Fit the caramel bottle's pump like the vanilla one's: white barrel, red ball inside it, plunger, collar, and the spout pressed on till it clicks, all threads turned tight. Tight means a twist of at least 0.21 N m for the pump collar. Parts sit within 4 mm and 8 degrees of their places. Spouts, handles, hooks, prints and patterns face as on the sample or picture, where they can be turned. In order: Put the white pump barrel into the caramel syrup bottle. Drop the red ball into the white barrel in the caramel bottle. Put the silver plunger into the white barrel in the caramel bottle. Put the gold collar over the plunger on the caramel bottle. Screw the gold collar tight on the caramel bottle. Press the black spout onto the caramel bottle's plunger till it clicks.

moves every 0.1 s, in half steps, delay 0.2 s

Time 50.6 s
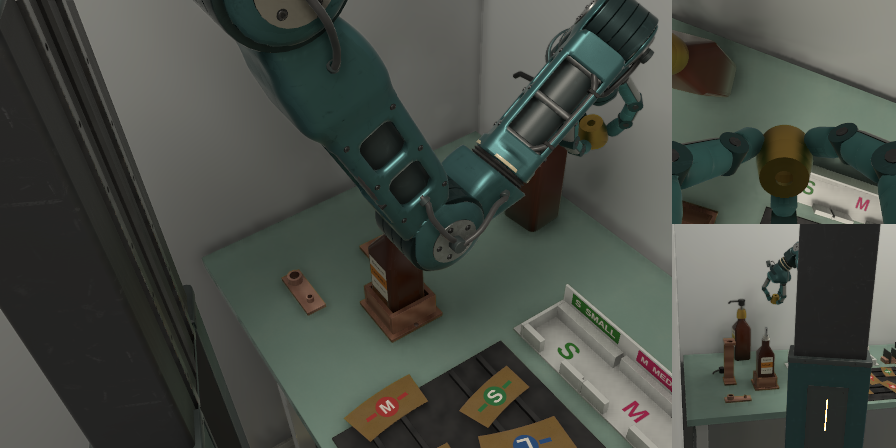C543 R567648444526594521534511407031t500476652i521512652m479512652e509628388

R500500500
hold
hold
B495500501
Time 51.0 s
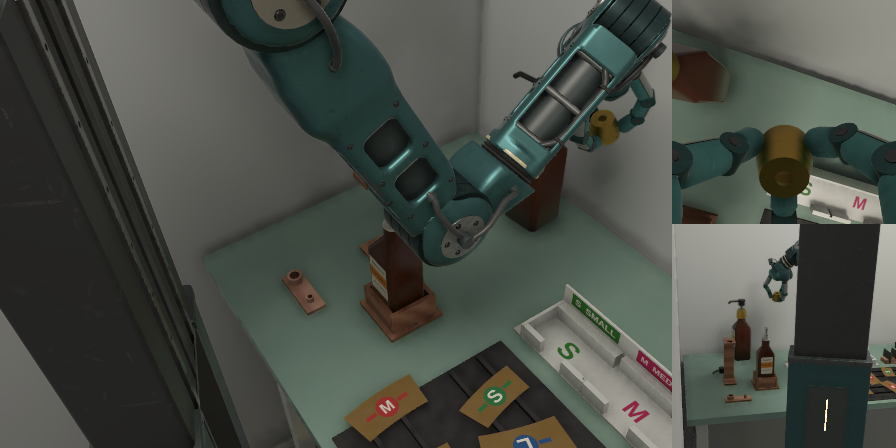C543 R569647443527594521533512406031t500476652i521512652m479512652e509628388

B485500504
B473500508
B463500511
B454499513
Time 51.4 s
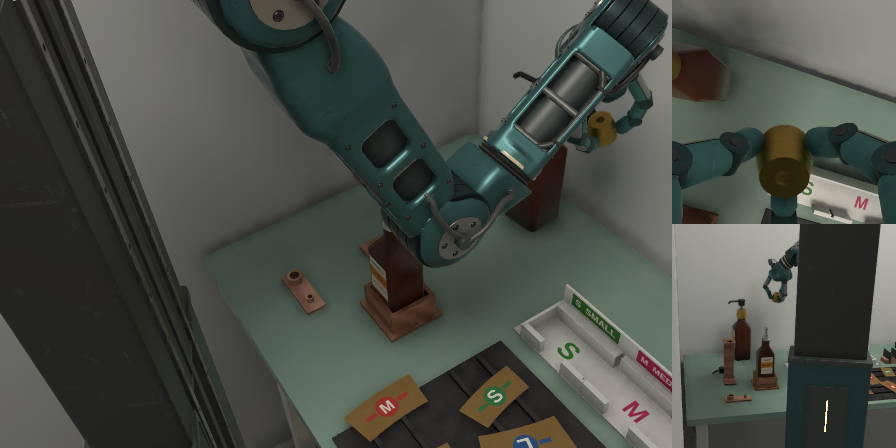C543 R567648444526594521533512406031t500476652i521512652m479512652e506628388

B446499515
B439499517
B434499517
B432499519
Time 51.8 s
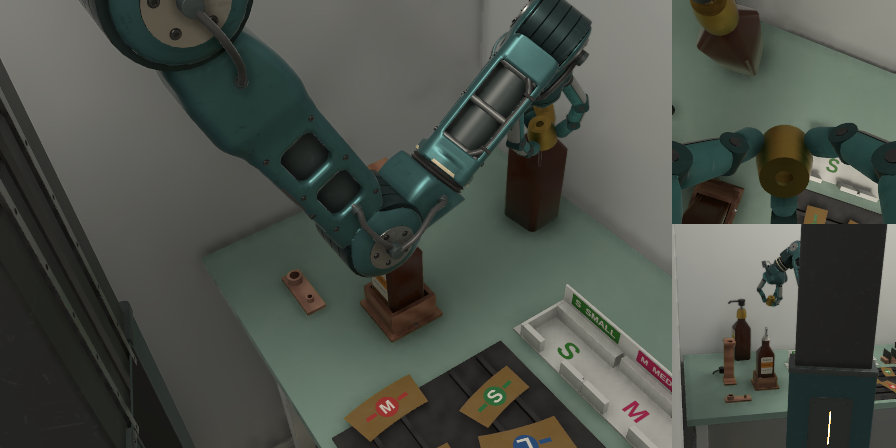C543 R542647444526594522537512408031t500476652i521512652m479512652e481628385

B430499519
B430499519
B432499519
B437499518
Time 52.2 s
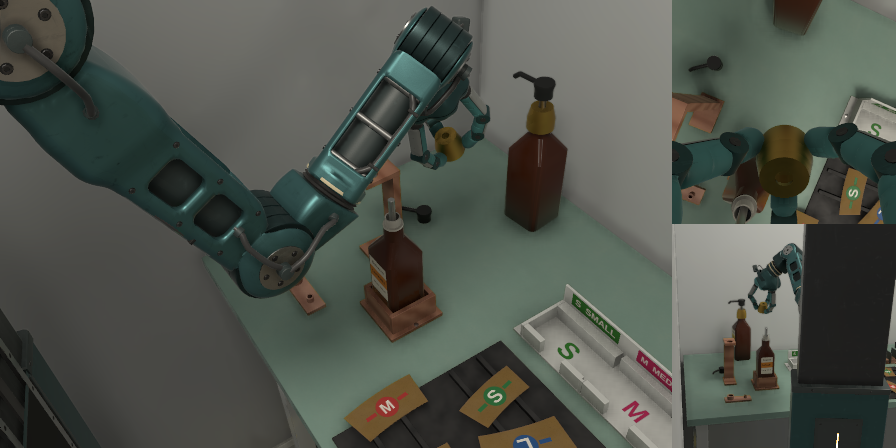C543 R509647442525594524542512410031t500476652i521512652m479512652e452628379

B444499516
B450499513
B459499511
Ri484489492m517489492 B469500508
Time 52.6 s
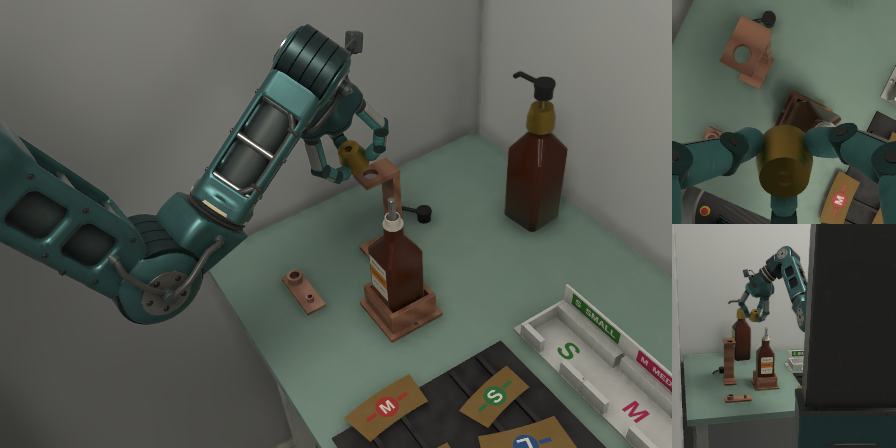C543 R483647439524594525546511412031t500476652i521512652m479512652e432628375

Ri484489492m517489492 B479500505
Ri484489491m517489491 B490500502
Ri484489491m517489491
Ri484489491m517489491
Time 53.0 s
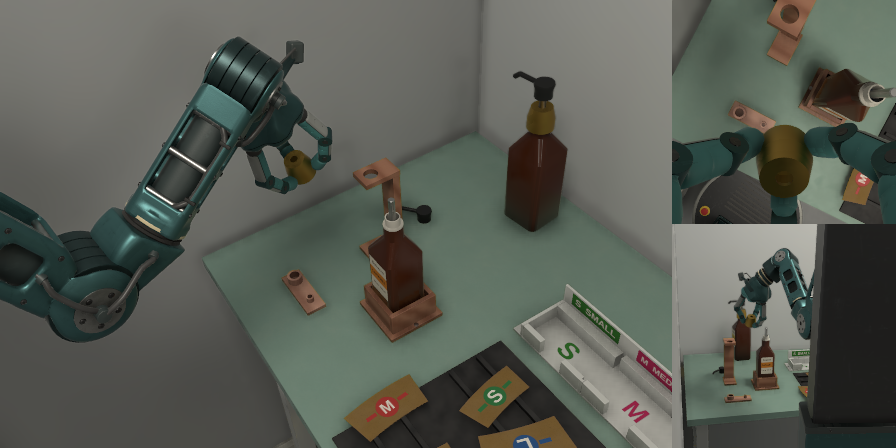C543 R466647436523594526549511413031t500476652i521512652m479512652e418628371

R504502502i484489491m517489491
Ri484489492m517489491
Ri484489492m517489491
Ri484489492m517489491
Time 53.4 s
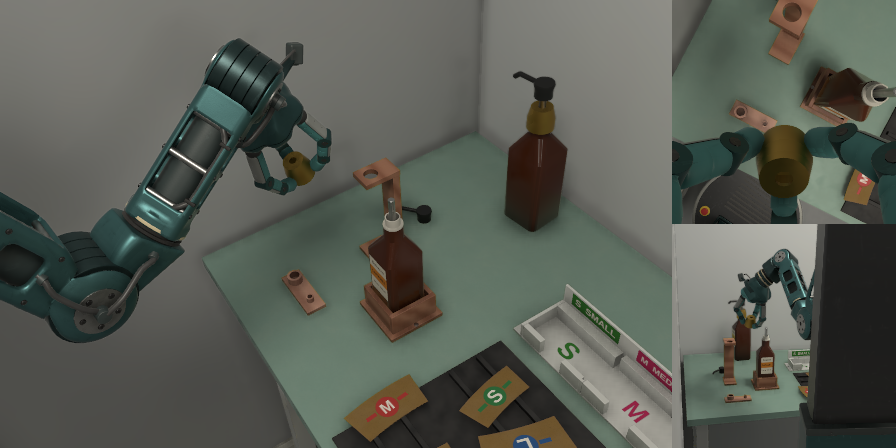C543 R468647437523594525549512413031t500476652i521512652m479512652e418628371

Ri484489491m517489491
Ri484489491m517489491
Ri484489491m517489491
Ri484489492m517489491
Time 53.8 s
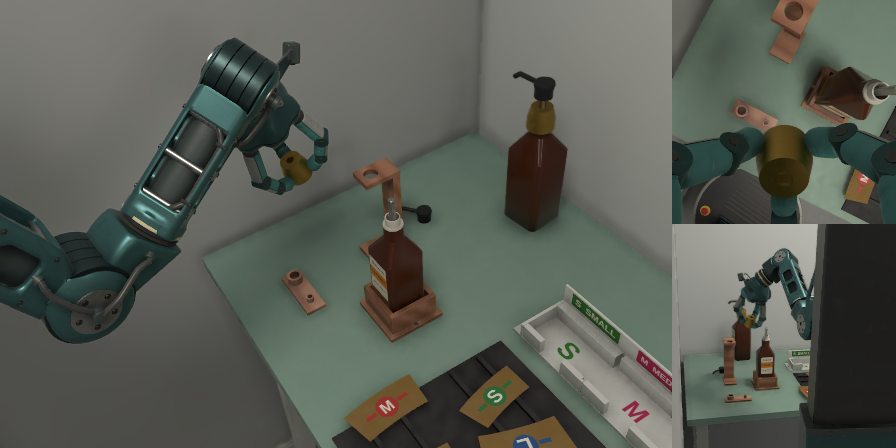C543 R467647436523594526549512413031t500476652i521512652m479512652e418628371

R503498497i484489492m517489491
R513494497497496500500i484489492m517489491
R531494497493490501500i484489492m517489491
R554498495487482503500i484489492m517489491
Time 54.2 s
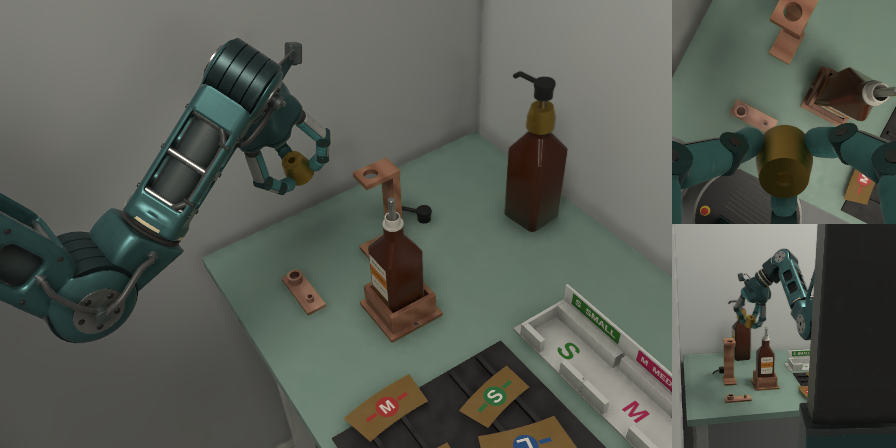C543 R468647436523594525549512413031t500476652i521512652m479512652e418628371

R566504493483476504500i484489491m517489491
R570506492480472507500i484489491m517489491
R567508492478468508500i484489492m517489492
R566510493479468510500i484489492m517489491
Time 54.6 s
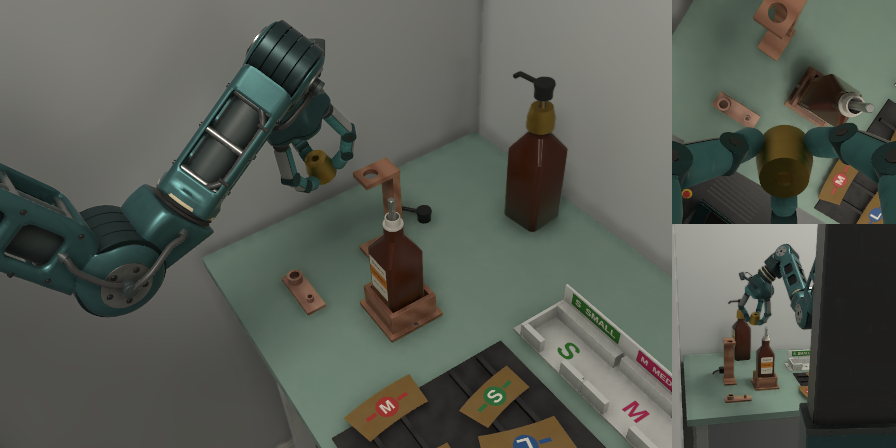C543 R479647435518597519560504420031t500476652i521512652m479512652e432619378

R560514493481470511500i484489492m517489491
R553518494484476512500i484489492m517489491
R546520495485480510500i484489492m517489491
R534522497489486509500i484489492m517489491
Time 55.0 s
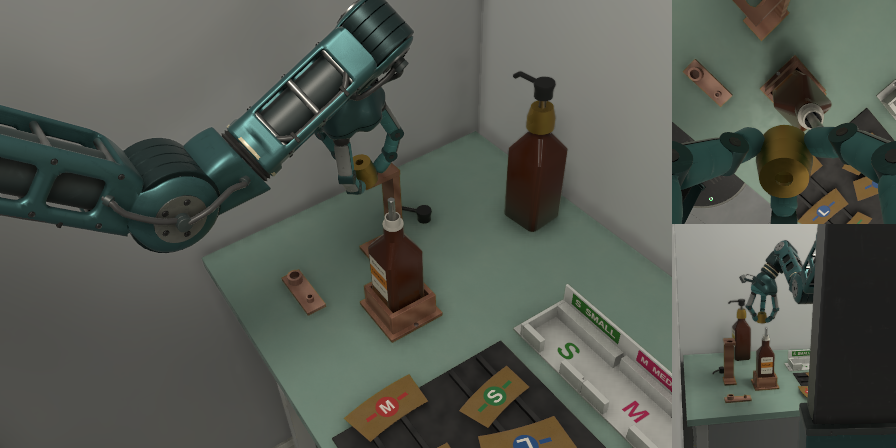C543 R492649433507600507576499436031t500476652i521512652m479512652e448603385

R520520496492492507500i484489491m517489491
R507516496495496504500i484489491m517489491
Ri484489492m517489492
Ri484489492m517489491
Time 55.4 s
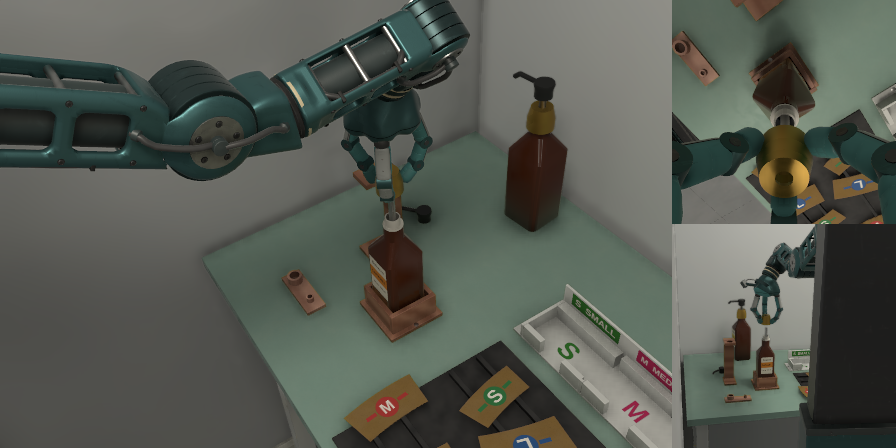C543 R498653432501600501582500442031t500476652i521512652m479512652e455592388

Ri484489492m517489491
Ri484489492m517489491
R500504500500502500500i484489492m517489491
R500508500500506500500i484489492m517489491
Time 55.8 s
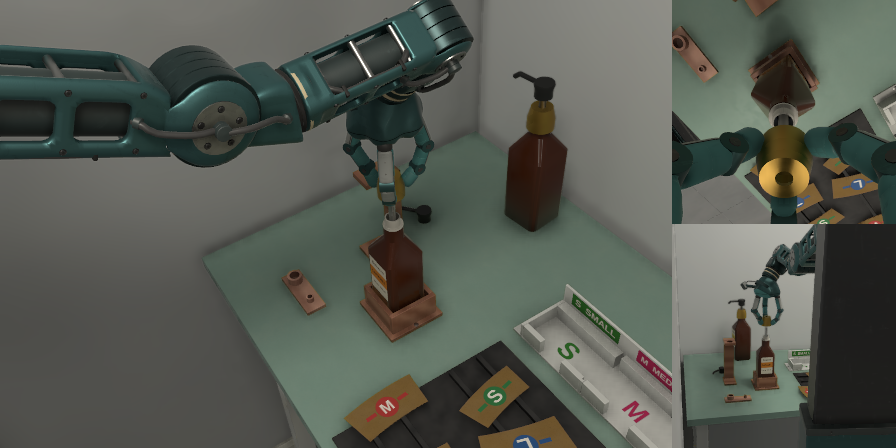C543 R498654432500600500582500443031t500476652i521512652m479512652e456590388

R500518500500512500500i484489492m517489491
R498526501500518500500i484489491m517489491
R497532500498520501500i484489491m517489491
R500532500500520500500i484489492m517489491
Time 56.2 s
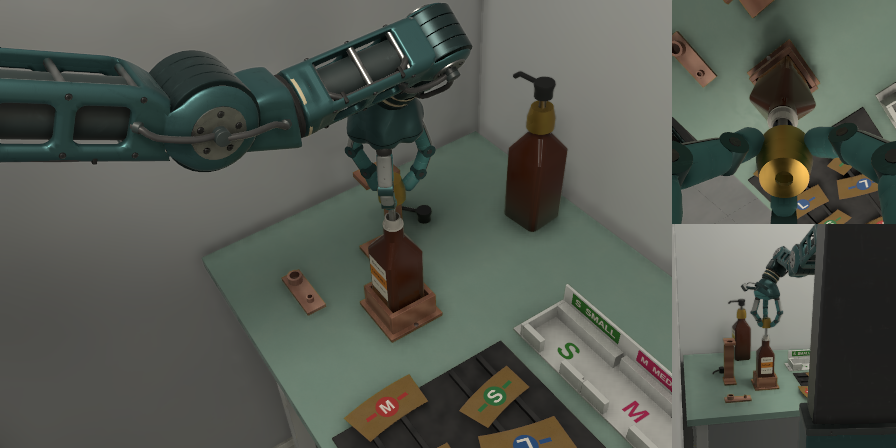C543 R498658432500600500577500437031t500476652i521512652m479512652e455592388

R500530500500518500500i484489492m517489491
R500526500500516500500i484489492m517489491
R500522500502514499500i484489492m517489491
R500520500502514499500i484489492m517489491
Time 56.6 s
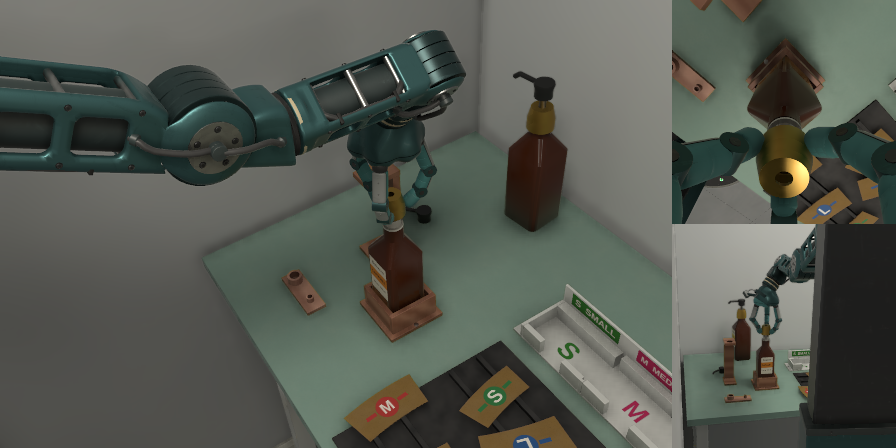C543 R498664432500600499568500427031t500476652i521512652m479512652e454594387

R500520500500512500500i484489492m517489491
R500518500500512500500i484489492m517489491
R500514500500510500500i484489492m517489492
R500512500500508500500i484489492m517489492
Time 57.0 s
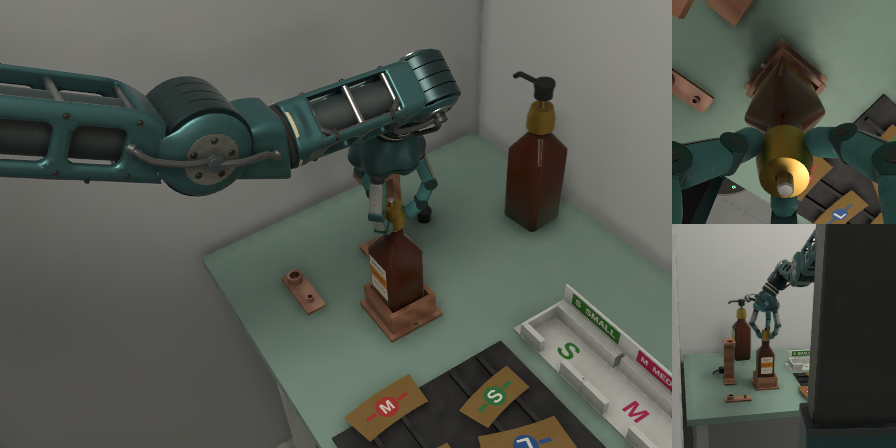C543 R498668432500600500561500421031t500476652i521512652m479512652e453596386

R500508500i484489492m517489491
R500504500500502500500i484489492m517489491
Ri484488492m517489491
Ri484488492m516489492
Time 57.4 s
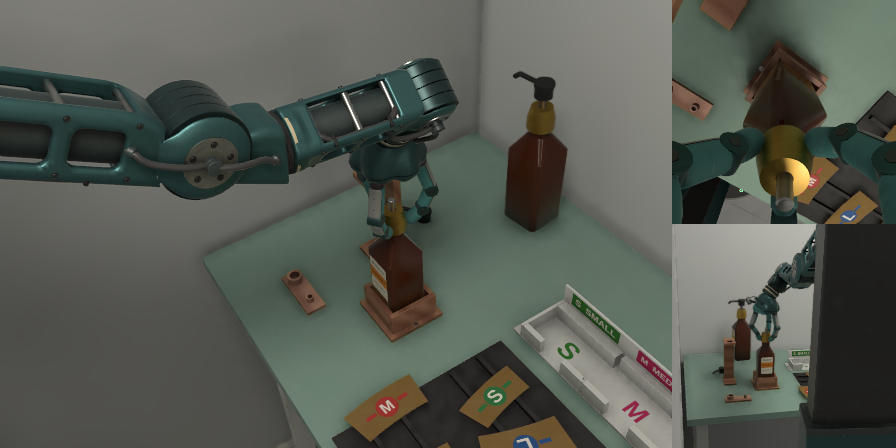C543 R498670432500600500558500419031t500476652i521512652m479512652e453597386

R500502500500502500500i484488491m516489491
R502502499500524500500i484488491m516489491
R502502499500554500500i484488491m517489491
R500502497500580500500i484488492m517489492
R500504497499596498500i484489492m516489492
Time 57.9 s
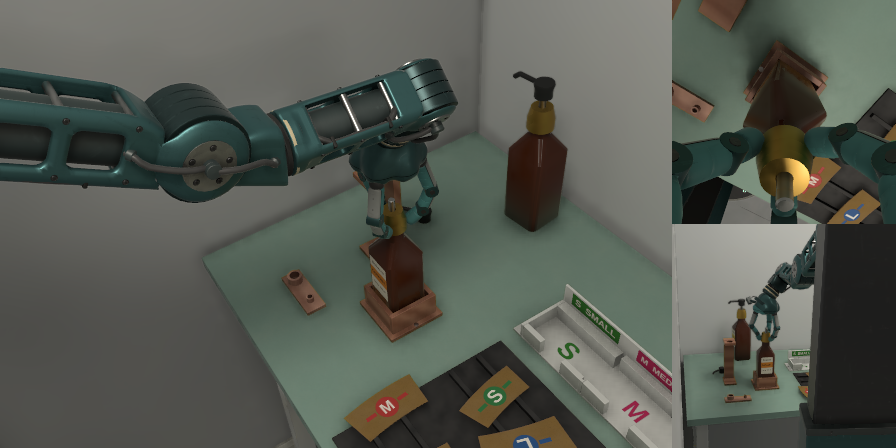C543 R498670432500600500553500415031t500476652i521512652m479512652e451599385

R500504497499604498500i484488492m516489492
R499504498500606500500i484488492m516489492
R498504501500606500500i484488492m516489492
R498504501500602500500i484488492m516489492
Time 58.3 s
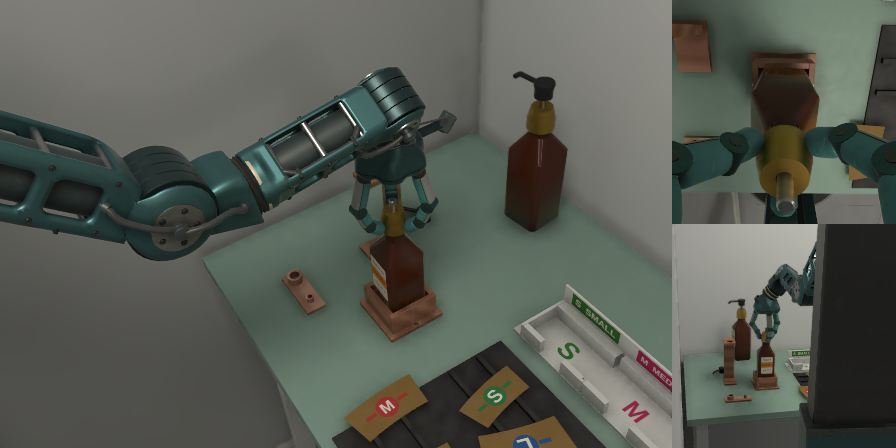C543 R498670432500600500483500402031t500476652i521512652m479512652e438615380

R501504502500572497500i484488492m517488492
R501504502500532497500i484488492m516488492
Ri484488492m517488492
Ri484488492m517488492
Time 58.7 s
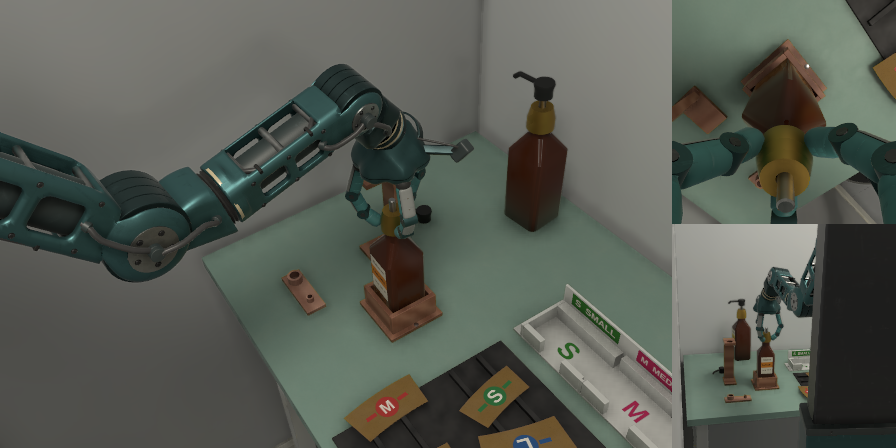C543 R498670432500600501431500428031t500476652i521512652m479512652e433618381

Rt500512495i486490493m514490493
R500504500498498501500t500505498i494496497m506496497
R500504500498494501500t500499500i501500500m499500500
R500504500500488500500t500499500
R500504500500484500500t500498500i501501500m499501500
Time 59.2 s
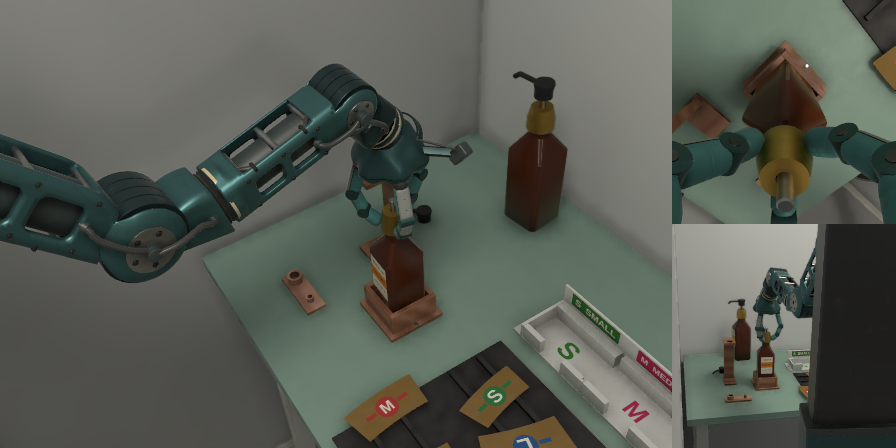C543 R498670432500600500431500428033t500476652i521512652m479512652e433618381

R500502500497464503500t500498500i501501500m498501500
R500498500493438504500t500497500i502501500m497502500
R501496502485414505500i502501500
R501494504478398506500
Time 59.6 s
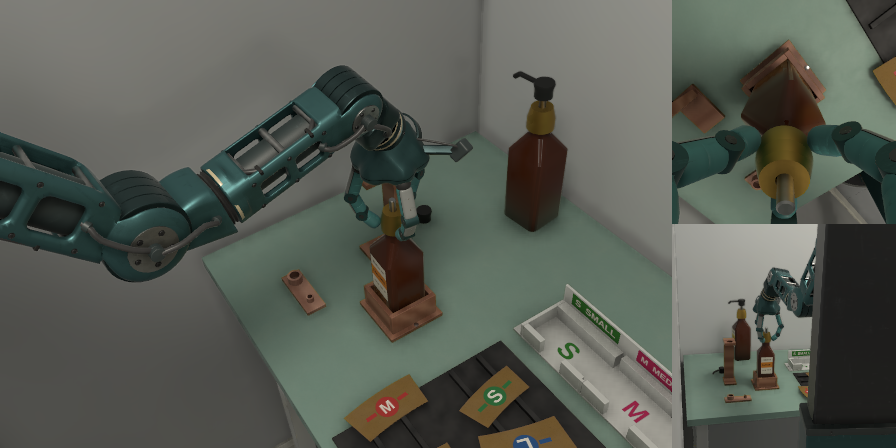C543 R498670432499600498446498416037t500473652i523514652m477513653e436616381

R501496507473388502500
R498498507472386498500
R497498503479386494500
R494498500488386495500
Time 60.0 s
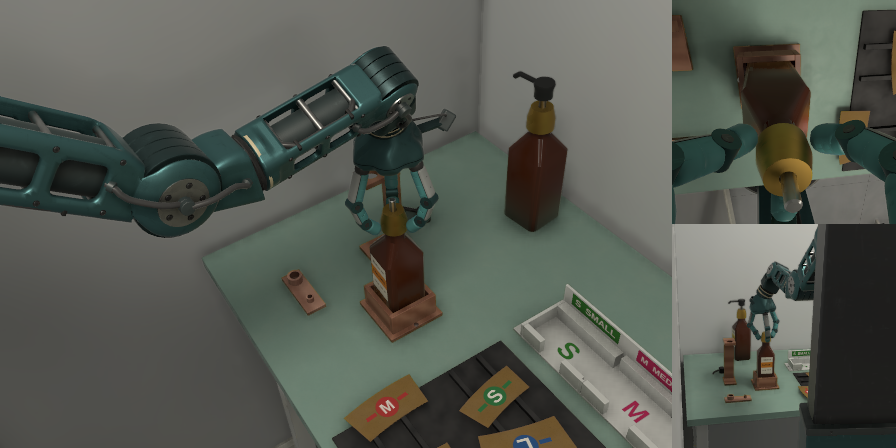C543 R498670432504598482517482403041t500471652i525514652m475515653e446602389

R496500495495386497500
R496498495499386498500
R499498496501386502500
R500500497501386502500
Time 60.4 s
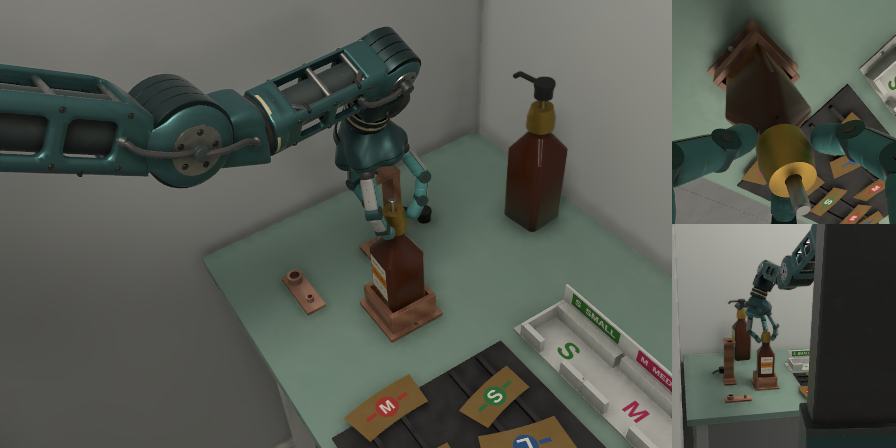C543 R498669432521596483575473440042t500471652i525515652m475515653e447598392

R502500496500388500500t500499500
R499502496500388500500
R500500497500386500500
R502500496500386500500
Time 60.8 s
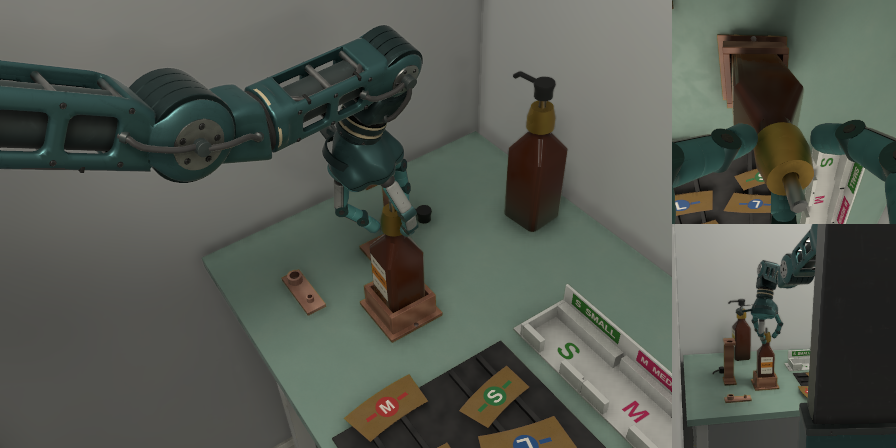C543 R498669432527596504595473514042t500471652i525515652m475515653e447597393

R503500497500386500500
R503500500500388500500
R503500500500386500500
R503500500499386498500
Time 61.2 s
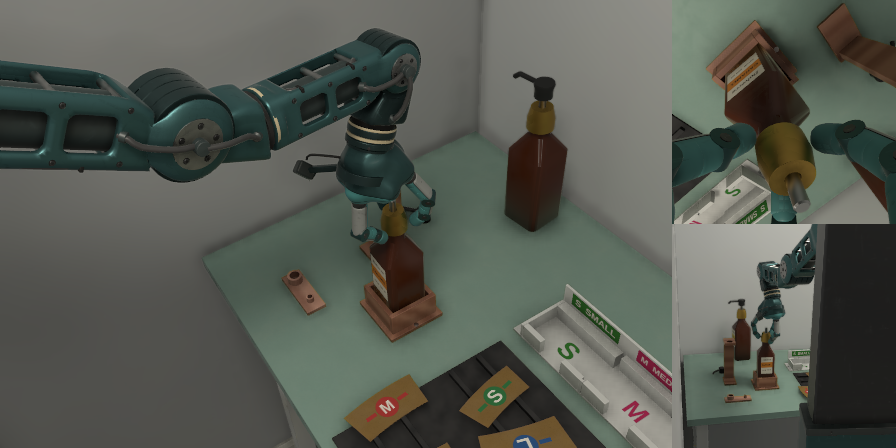C543 R498669431513596524547473584042t500470652i525515652m475515653e447597393

R503500500499386498500
R503500503500386500500
R504500502500388500500
R504500502500386500500
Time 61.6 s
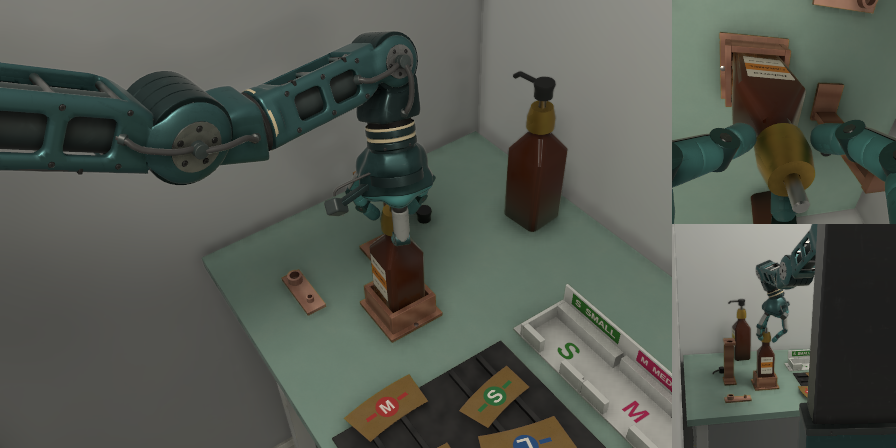C543 R498669432494596527479473594042t500470652i525515652m475515653e446598393

R503500503500386500500
R501500504500386500500
R501500504502388499500
R501500504502388499500
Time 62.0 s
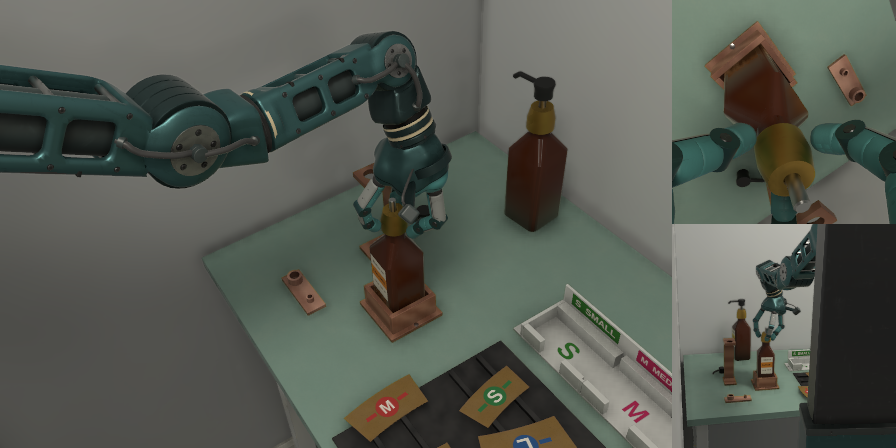C543 R499669432475596511413472540042t500470652i525515652m475515653e446599393

R500500503502398499500
R498500501500412500500
R500500500500444500500
hold
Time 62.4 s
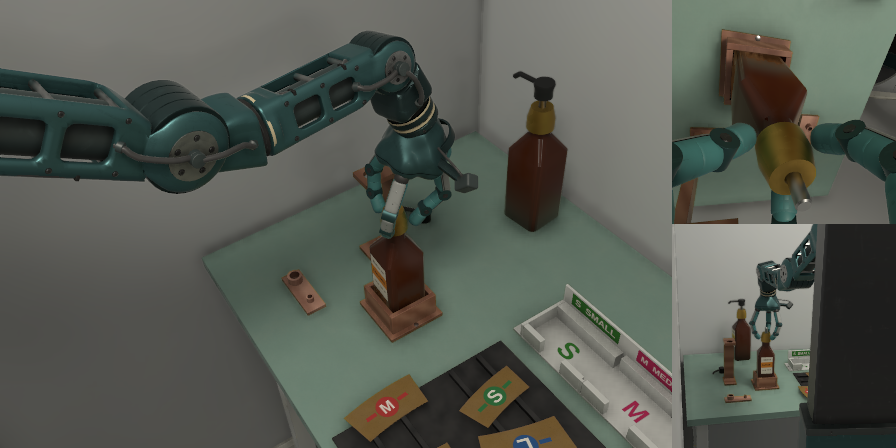C543 R499669433474596492409473469042t500470652i525515652m475515653e445600392

R500500500500496500500
hold
Rt500502500i499499500m502499500
R499500498500504500500t500505500i496498500m505497500
R499500498500508500500
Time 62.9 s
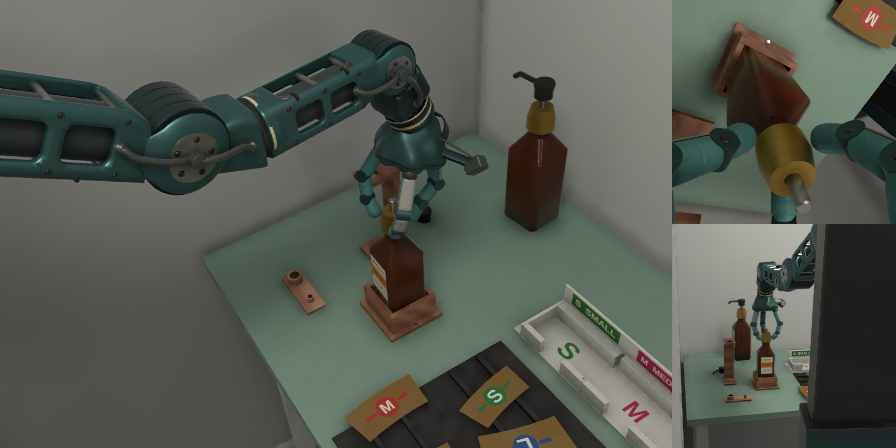C543 R499669433476596487416473453042t500470652i525515652m475515653e446600392

R500500497500512500500t500505500i496498500m505497500
R502500499500516500500t500501499i499499499m502499499
R500500497500538500500t500505498i493496497m507496497
R500500497500566500500t500508497i490494496m511494495
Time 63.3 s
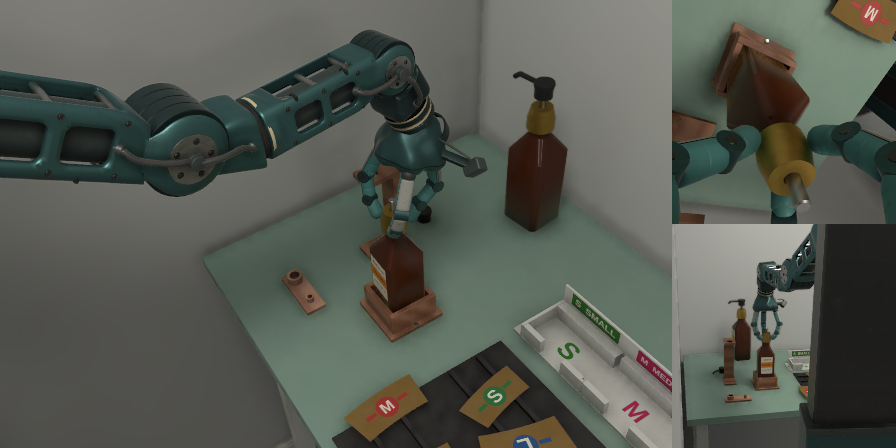C543 R499669432476596489413473459035t500474653i523513653m478513653e445601392

R499500496500592500500
R499500496500610500500t500508497
R498502494500620500500
R498502494498622501500t500508497i490494496
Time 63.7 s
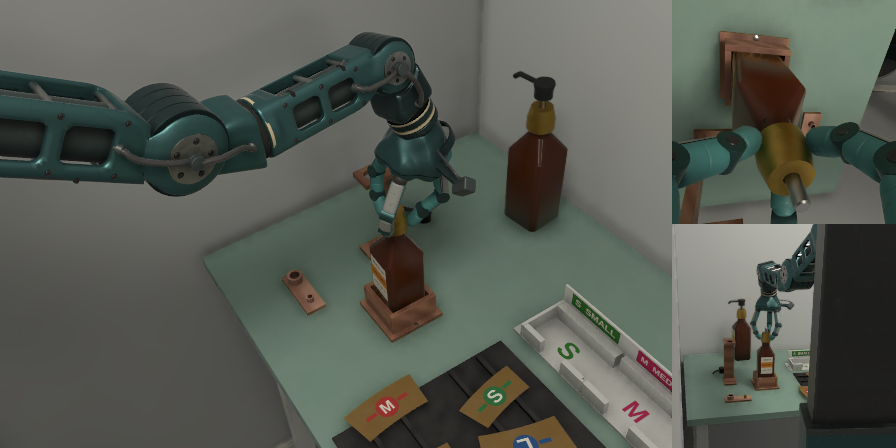C543 R499669432473596502404473507033t500474652i522513652m479512652e445601392

R497502497498622501500t500509496i489493495m511493494
R496502498497622500500t500510496i488493494m513492494
R496500498499622498500t500511496i487492494
R494500500500622500500
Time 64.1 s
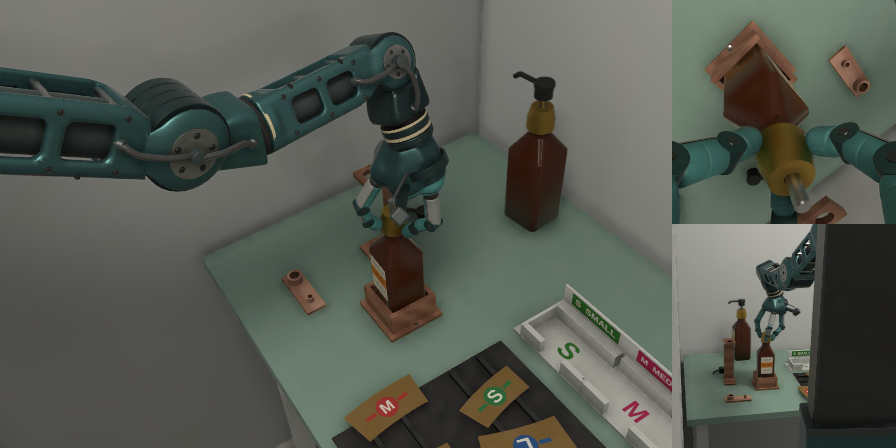C543 R498670432482596521436472572033t500475652i522513652m479512652e446599393

R494502500501624502500
R496502501501622502500m513492494
R496502501498622501500
R497502503498622501500
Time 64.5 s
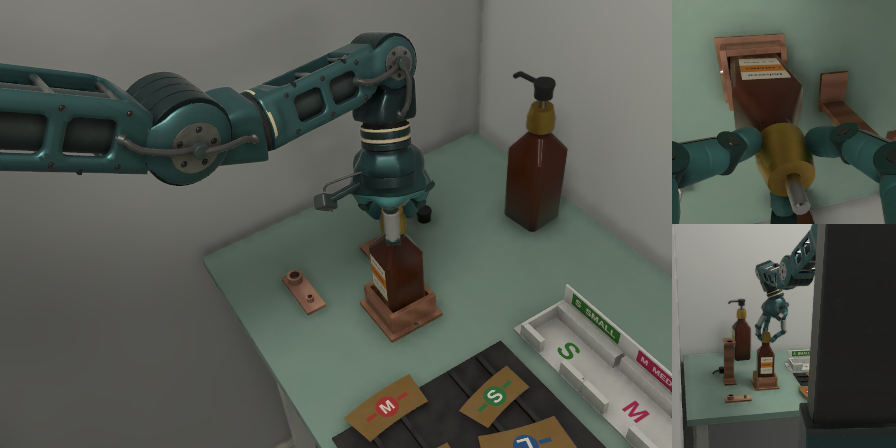C543 R498670432505596527514473595032t500475652i521512652m480512652e447598393

R497502505500622500500
R498502504500624500500
R498502504500622500500
R501502504502622499500
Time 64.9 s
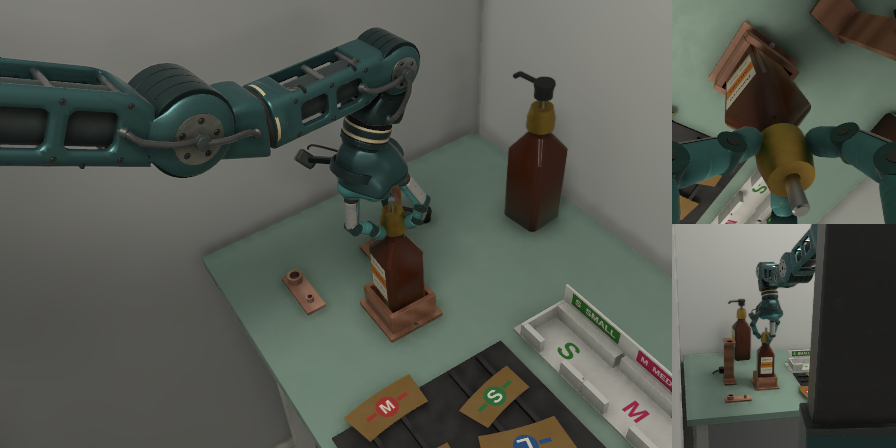C543 R498670432525596511587473541032t500475652i522512652m479512652e448597394

R501502504502622499500
R503502503503622500500
R504502505501624502500
R505502503500622500500
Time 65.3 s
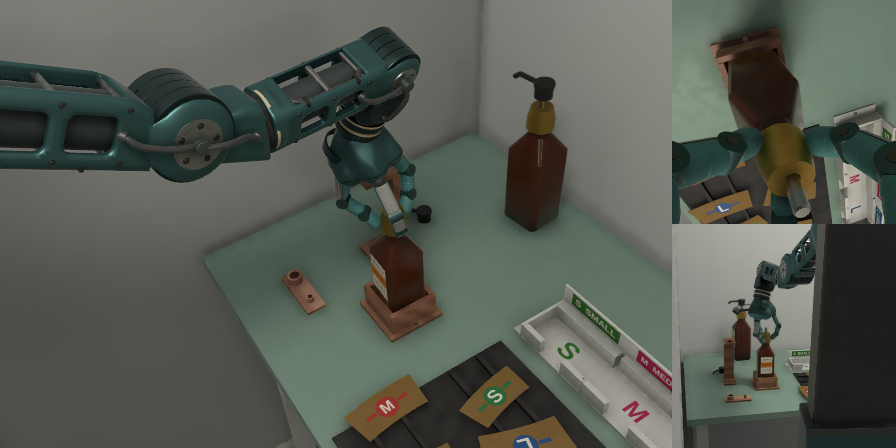C543 R498670432526596490591472468032t500475652i522512652m480512652e447598393

R505502503500622500500
R504502502499622498500
R506502500499622498500
R504504499502620499500
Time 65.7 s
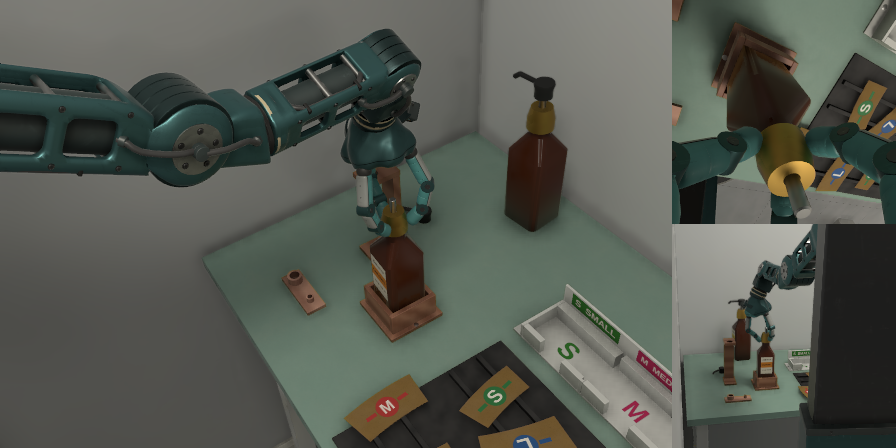C543 R498670433509596474533473410032t500475652i522512652m480512652e447598392

R504502499502610499500
R503502497500594500500
R502502499499560498500
R502502499499526498500
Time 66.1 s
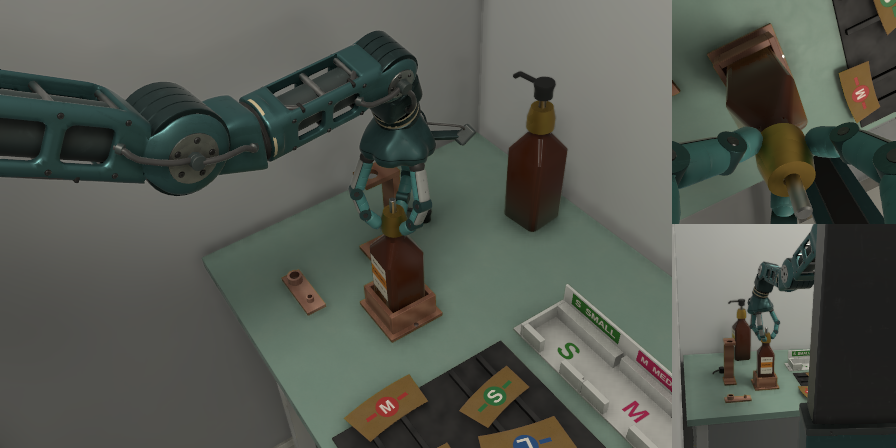C543 R498670433485596478447473420032t500475652i522512652m480512652e446600392

R500502500
hold
Rt500509497i489493495m511493495
R500502500500494500500t500504499i495497498m505497498
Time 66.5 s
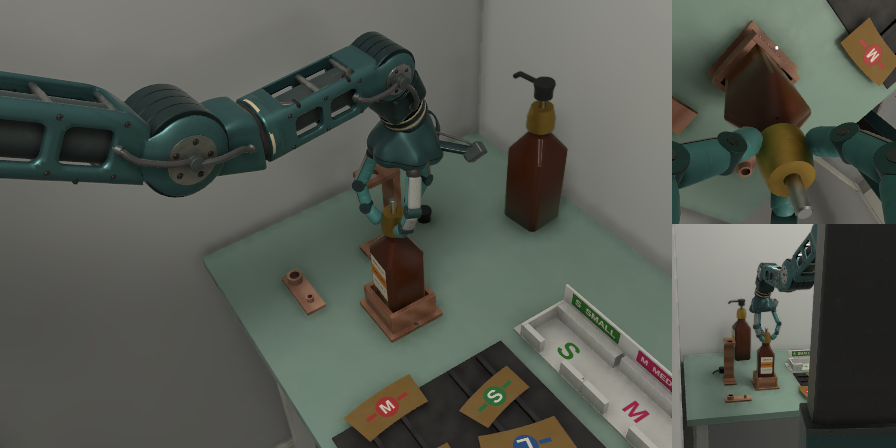C543 R498670433482596481432474431032t500475652i522512652m480512652e445601392

R500502500498490501500t500499500i501500500m499500500
R500502500498488501500t500499500
R500502500501484502500t500498500i501501500m499501500
R497502500501462502500t500498500i502501500m498501500
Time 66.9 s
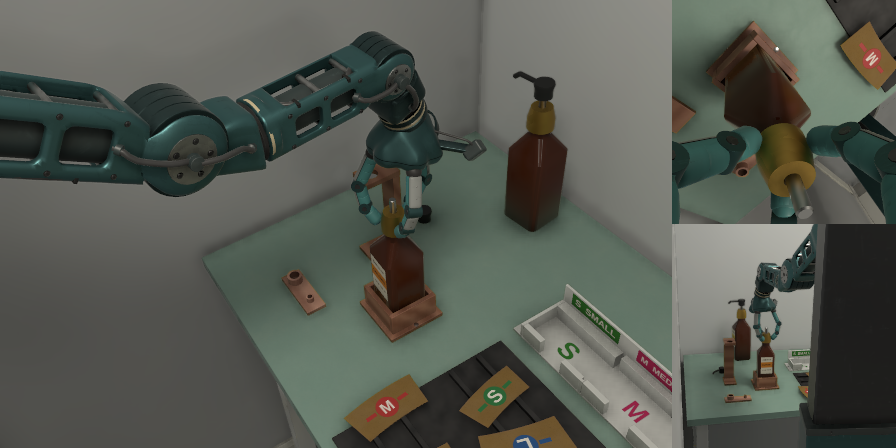C543 R499670433482596480435473429035t500474652i523513652m478513652e445601392

R497500500500434500500t500498500
R496496501500406500500
R496496501500388500500
R496498501500380500500m499501500
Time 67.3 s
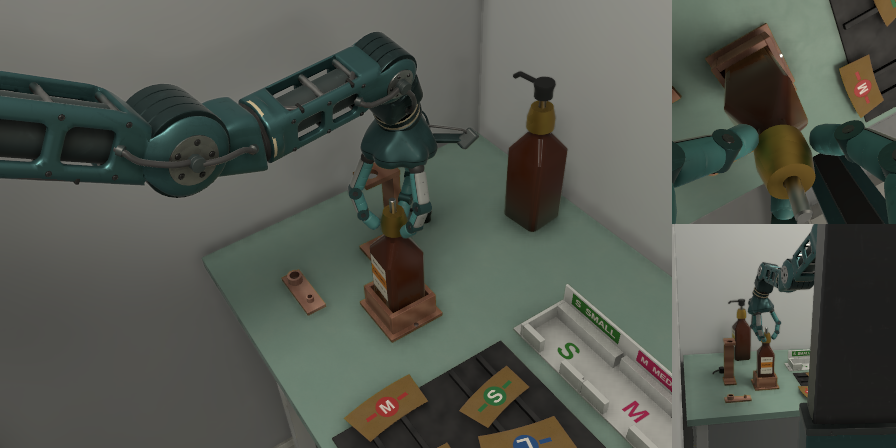C543 R498670432492596474472473408040t500471652i525514652m476514652e446601392

R494500500500378500500
R496500498501378502500t500499500
R497500497500378503500m499501500
R499498496500380500500
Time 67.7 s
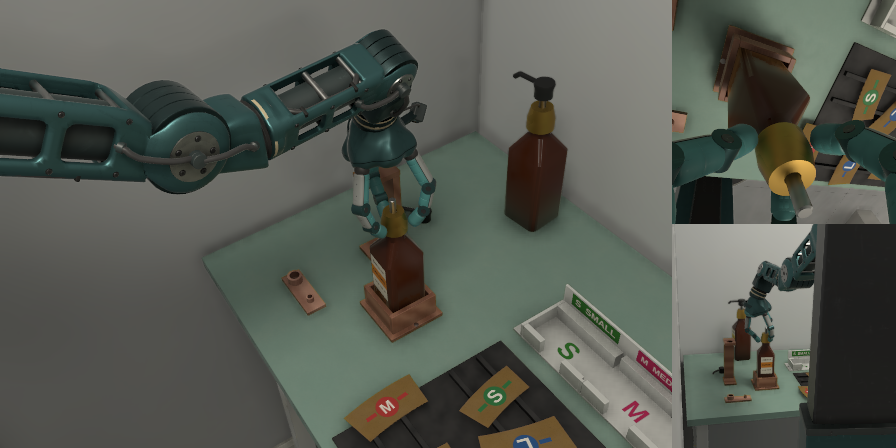C543 R498670432515596478553473420041t500471652i525514652m475514653e446600392

R499498496500378500500
R499500496500378500500
R500498497500378500500
R499500496498378501500
